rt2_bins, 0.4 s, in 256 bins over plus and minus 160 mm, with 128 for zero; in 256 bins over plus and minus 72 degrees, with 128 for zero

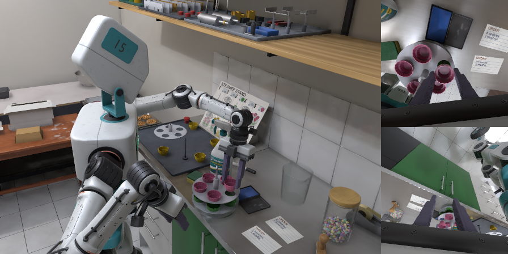R 263 -369 212, 34 37 -86, -73 68 1, 44. L 495 -86 136, -10 -9 -99, 68 -73 0, 50. Base. Camera 197 -1117 878, 12 89 -43, 99 -12 2

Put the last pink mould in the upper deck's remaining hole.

0 128 128 128 128 128 128 168 128 128 102 128 128 128 126 128 128 128
